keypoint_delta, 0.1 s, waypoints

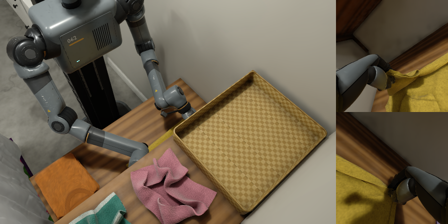R -8 1213 274, 2 100 -2, 64 -3 -77, 0, tips 17 44 120, 25 58 124, 6 59 124, -13 55 121. L 161 1121 514, 24 94 -22, -70 33 63, 0, tips 16 -47 120, 24 -58 125, 6 -57 124, -13 -51 121. Base. Camera 2010, 2 87 49, 100 -2 0

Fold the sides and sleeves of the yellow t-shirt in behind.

R501501499498500504498501504t505527485i498479491m500489496r500499500 L501500499t506472484i498522490m500510495r500500500
